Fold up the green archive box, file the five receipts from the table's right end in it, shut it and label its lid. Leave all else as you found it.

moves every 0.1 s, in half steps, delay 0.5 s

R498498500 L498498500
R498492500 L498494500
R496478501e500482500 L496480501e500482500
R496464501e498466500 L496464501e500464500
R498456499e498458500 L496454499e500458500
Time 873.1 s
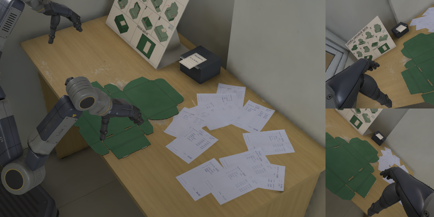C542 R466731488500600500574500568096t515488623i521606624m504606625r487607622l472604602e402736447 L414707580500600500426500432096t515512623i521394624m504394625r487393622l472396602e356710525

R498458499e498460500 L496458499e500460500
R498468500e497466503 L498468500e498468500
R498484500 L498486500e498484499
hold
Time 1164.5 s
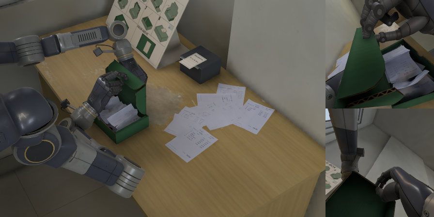C542 R467721533578511561509401507000t516544622i523558624m506559624r489543556l478541551e472729439 L470752547487598488430500571054t515488624i523419625m506418625r490460566l478461560e389704549

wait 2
R504508501
R500498498494502508500t504522488i498488495
R497484497492502510500t503517491i498491496m499488494
R500476498490502511500t501506497i499497499m500496498 Li501499500
R502474500492502508500t500499500i500501500m500502500 Li500499500
R502478501494500508500t500497501i501502501m500504501e507492504
R502484500494500510500t500498501i500501500m500502500e505492505
R494482493493500512500t500497501i500502500m500502500
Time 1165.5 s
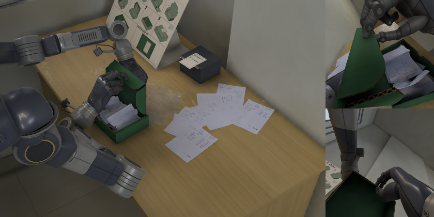C542 R467720532578514561512401508000t516544622i524557624m506558623r489543556l478541551e473729438 L470752547487598488430500571054t515488624i524419625m506418625r490460566l478461560e389704549

R482476486489500513500t500496500i500504500m500504500 Li499500500
R475470479486502518500t500487501i500509500m500507501r500499502l500499502
R470464478485502522500t499489502i500505501m500504502r500498506l501498506
R477468491480500527500t499488502i500505501m500504501r501498506
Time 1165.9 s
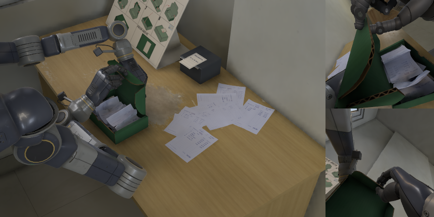C542 R467716533577522560518403514003t516543622i524560625m506560624r489543556l478541551e474728438 L470752547487598488430500572055t515488624i524418625m506418625r490460566l478461560e389704549

R489474507473500533500t499493501m500503501r500500502l500499502
R495476515472500537500t500495500i500502500r500500502l500500502e485488559
R497476515472500537500t500497500r500499503e489476566
R508478517470500538500r500499504l501499502e492470563
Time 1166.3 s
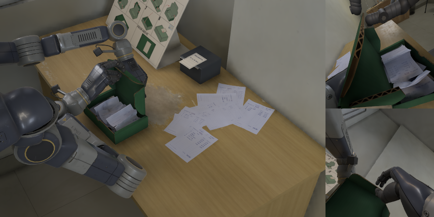C542 R463711529574537556530407522016t516535623i524565624m506566624r490542557l478541552e471730440 L470752547488598488430500572055t515488624i524418625m506418625r490460566l478461560e389704549

R519480518470500540500r500500502l501500502e497464558
R525482519469500542500r500500502e503458555
R527484518468500540500
R525492519472500537500
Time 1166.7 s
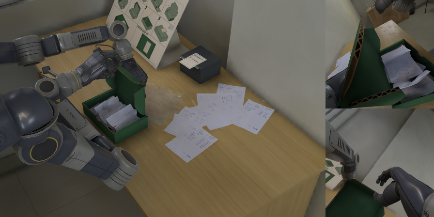C542 R461706531560565546552424539028t515526624i524569625m506569625r490541562l478539557e467727451 L470752547488598488430500572055t515488624i523418625m506418625r490460566l478461560e389704549

R521500518475500535500
R520506516477500532500
R519508512478500530500
R512504507488500517500
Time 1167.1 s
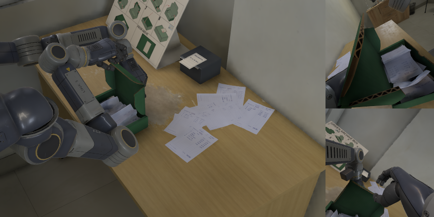C542 R464703534536589527571455554030t515524624i524569625m506569626r490540566l479539559e467718464 L470752547488598488430500572055t515488624i523418625m506418625r490460566l478461560e389704549

R502500501497500505500
hold
hold
R510516506489498515500 L498498499500498500500
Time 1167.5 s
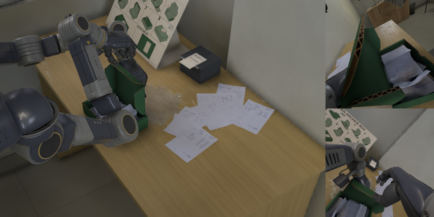C542 R468704538511599508579487560030t515524624i524569625m506569626r490540566l479539559e467712470 L470752547488598488430500572055t515488624i523418625m506418625r490460566l478461560e389704549

R517532510478496528500 L498500500500494500500
R504530501484496520500
R485522487e504510489
R467516475505500497500e528506473
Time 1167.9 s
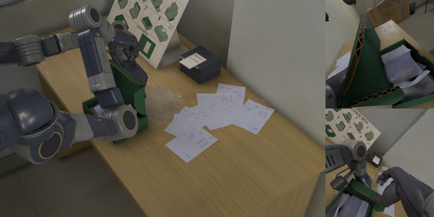C542 R469705538506600504579493561030t515524624i524569625m506569626r490540566l479539559e467711471 L470752547488598488430500572055t515488624i523418625m506418625r490460566l478461560e389704549

R457516465508500490500e548496460
R451526458511500485500e540502460
R448536455513500485500e524514461
R449546459513500485500e506528466
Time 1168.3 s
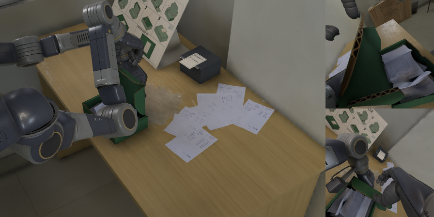C542 R469710539492599493577511562030t515524624i524569625m506569626r490540566l479539559e467711471 L470752547488598487428500570055t515488624i523418625m506418625r490460566l478461560e388705549

R454550464512500483500t500498501
R462552470512500483500 L498498499
R472552478514500482500m500499499
R485550487516500480500
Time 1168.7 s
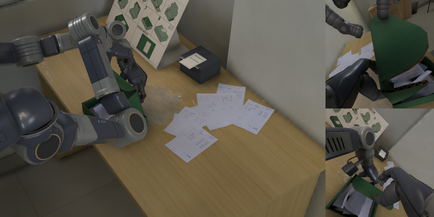C542 R460715532501600501578499563029t515526624i524569625m506569626r490540566l479539559e475712463 L470752547488598487428500570055t515488624i523418625m506418625r490460566l478461560e388705549

R494546493519500477500t500502500m500499500
R500538498521500475500i500499500e502516467
R503532503521500475500e505506476
R505528505519502475500t501504499 Li501501500
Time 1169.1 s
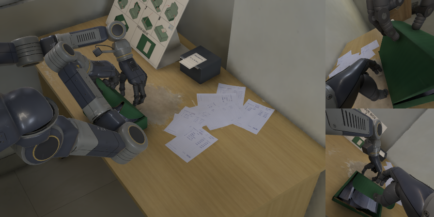C542 R452726525514598511577483562030t515524625i524569625m506569626r490540566l479539559e473721455 L470752547488598487428500570055t515488624i523418625m506418625r490460566l478461560e388705549

R505526503519502475500
R502526500519500475500 Lt502500500
R501526498517500477500e493514481
R499524496514500482500m500499500e487518478
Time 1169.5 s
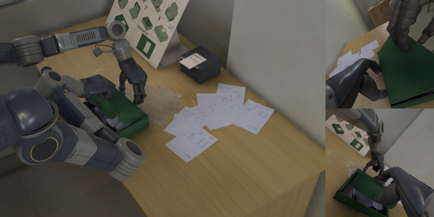C542 R451735524530592525572461558031t514522625i524569625m506568625r490540566l479539559e473725448 L470752547488598488428500570055t514488624i523418625m506418625r490460566l478461560e388705549

R499522496t501508499i500497500m500496499r500501498l500500499e483520479 Lt503499500
R495516495489502513500r500500497l500500498e477524481
R492510494471502534500l500500497
R494508493465500543500r500500497
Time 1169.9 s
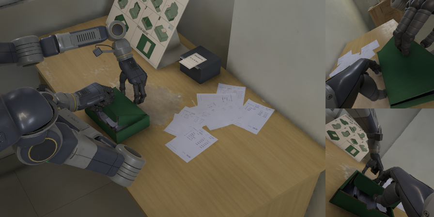C542 R451740524545581537563441551030t514523624i524568625m506568625r490540566l479539559e472727444 L470752547488599488428500570055t514488624i523419625m506418625r490460566l478461560e388705549

R497508495465500543500r500500497l501500498
R499506496466500541500i500499499r500500497l501501498
R498506499468500538500i500498499m500495499r500501498l500501498e500490527
R498506499473500533500t500502500i500499500m500497500
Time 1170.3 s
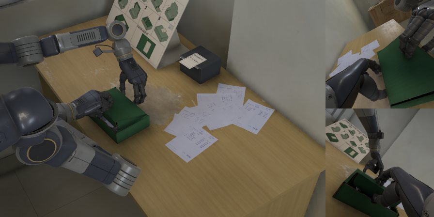C542 R449744523543583535565445552030t514523624i524568626m506569626r490540564l479539558e467732441 L470752547488598487428500570054t515488624i524419625m506418625r490460566l478461560e388705549

R500504500480500527500t500499500i500501500m500502500e513484520 Lt499500500
R500502500488500517500t500495501i500504501m500505501r500500503l500499502
R500500498494500508500 L500496500
R500486498i500504501 L505488503
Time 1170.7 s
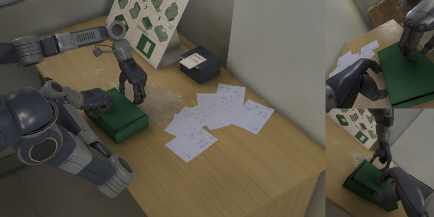C542 R447747521514599511577483562022t515529624i524566625m506566625r490540561l479540555e465732444 L470752547488598487428500570054t516488624i524419625m506418625r490460566l478461560e388705549

R501468498t500499500i500502500m500499500r500500502l500500502 L508476506
R504444491i500499500m500499500r500500502 L510450506
R509432486i500498500r500500502e522468524 L507430503
R505452488r500500502l501500502 L502450500
